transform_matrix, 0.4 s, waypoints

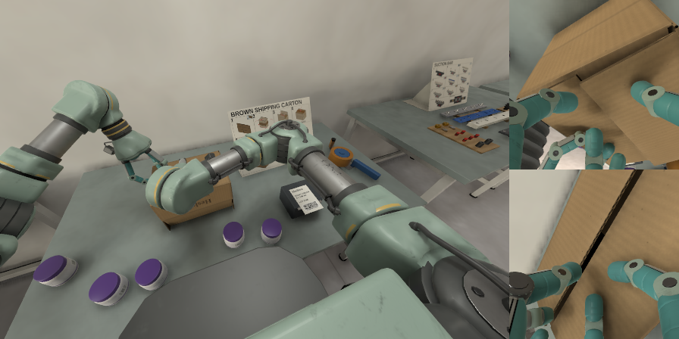R 520 39 197, 77 0 -63, -63 0 -77, 29, tips 0 -22 147, 20 11 147, -20 12 146. L 555 128 205, -18 -25 -95, 98 -2 -18, 49, tips 0 46 146, 22 -13 144, -22 -13 144. Base. Head -20 44. Camera 100 -28 594, 67 -25 -70, -35 -94 0
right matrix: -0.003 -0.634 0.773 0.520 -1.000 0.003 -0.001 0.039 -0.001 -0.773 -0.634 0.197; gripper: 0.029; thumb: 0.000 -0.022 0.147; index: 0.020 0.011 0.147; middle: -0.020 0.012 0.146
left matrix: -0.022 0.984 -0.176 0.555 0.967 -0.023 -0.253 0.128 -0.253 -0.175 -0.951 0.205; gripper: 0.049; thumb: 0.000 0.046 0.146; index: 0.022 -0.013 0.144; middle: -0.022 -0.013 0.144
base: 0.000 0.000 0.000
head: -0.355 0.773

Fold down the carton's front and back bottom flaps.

right matrix: 0.001 -0.646 0.764 0.520 -1.000 0.001 0.002 0.039 -0.002 -0.764 -0.646 0.189; gripper: 0.047; index: 0.027 0.024 0.151; middle: -0.025 0.025 0.149
left matrix: -0.023 0.982 -0.187 0.554 0.969 -0.024 -0.246 0.128 -0.246 -0.187 -0.951 0.203; gripper: 0.054; thumb: 0.000 0.036 0.147; index: 0.031 -0.018 0.146; middle: -0.031 -0.018 0.147
base: 0.000 0.001 0.000
